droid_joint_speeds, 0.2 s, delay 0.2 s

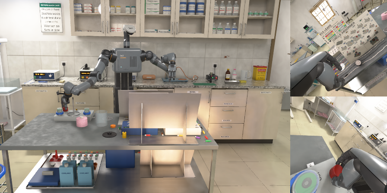R joints 40 27 39 36 -32 -109 128, 433 -624 73, -1 0 -100, -97 -24 1, 36, tips 16 20 123, 26 73 125, 6 73 125, -13 42 57. L joints 10 57 0 130 56 -83 21, 519 287 291, 1 0 -100, -95 30 -1, 12, tips 17 -27 123, 25 -66 125, 6 -44 75, -13 -40 67. Torso joints 766. Base. Camera 2488 -594 656, -92 30 -24, 31 95 2

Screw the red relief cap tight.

[-0.88, -0.31, -0.47, 1.41, 0.18, 0.47, -1.56, 0.53, 0.000, 0.000, 0.000, 0.000, 0.000, 0.000, 0.000, 0.000, 0.000, 0.000, -0.010, 0.027, 0.00, 0.00, -0.01, 0.00, -0.01, 0.00, 0.01, 0.87, 0.000, 0.000, 0.000, 0.000, 0.000, 0.000, 0.000, 0.000, 0.000, 0.000, 0.000, 0.000, 0.001, 0.000, 0.000, 0.00]
